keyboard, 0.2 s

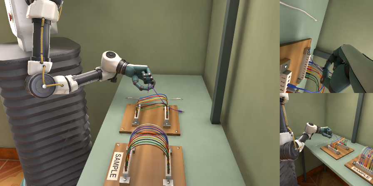R 39 416 892, 44 44 -78, 87 -2 49, 0, tips 18 37 106, 19 52 107, 6 45 63, -10 43 56, -22 42 51. Base. Camera 513, 0 44 90, 100 1 0

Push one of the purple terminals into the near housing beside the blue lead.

> a33 f1 s8 k1 e1 l1 thumb 1 4 -4 index 1 -3 -4
